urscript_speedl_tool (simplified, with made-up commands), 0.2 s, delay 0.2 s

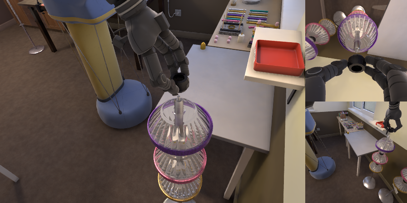R 24 310 374, 42 90 -13, 29 0 96, 42, tips 0 -33 176, 15 31 178, -15 32 178. Base. Camera 1500, -7 71 70, 99 10 0

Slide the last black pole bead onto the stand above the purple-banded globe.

speedl(in_tool([0.040, -0.001, 0.074, -0.01, -0.03, 0.01]), a=5)
rq_move(209)
set_thumb([0.000, 0.000, 0.000])
set_index([0.000, 0.000, 0.000])
set_middle([0.000, 0.000, 0.000])
set_base([0.000, 0.000, 0.00])
